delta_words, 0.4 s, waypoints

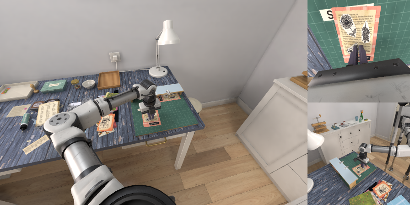R -15 606 500, 5 100 2, 94 -6 35, 6. Camera 1379, 0 70 72, 100 0 0

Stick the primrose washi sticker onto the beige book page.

R right 3 down 5 away 1 tipaway 0 open 9
